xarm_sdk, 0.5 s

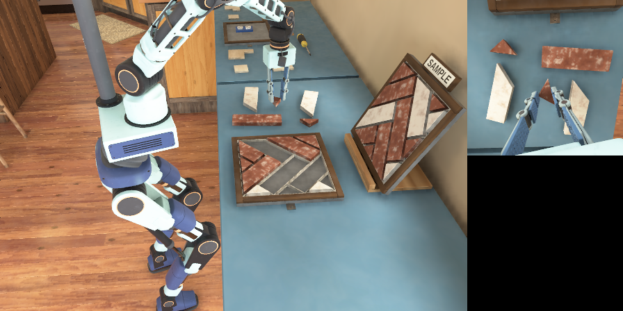R 492 6 919, 0 0 -100, -100 5 0, 31. Base. Camera -28 -1061 1609, 24 74 -63, 94 -33 -3
arm.set_servo_cartesian([491.5, 6.3, 918.9, -180.0, -0.2, -93.1])
arm.set_gripper_position(192)
base.move(0.0, 0.0, 0.0)

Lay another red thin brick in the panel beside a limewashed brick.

arm.set_servo_cartesian([446.3, -117.0, 943.2, -180.5, 0.3, -71.4])
arm.set_gripper_position(122)
base.move(0.0, -0.2, 0.0)
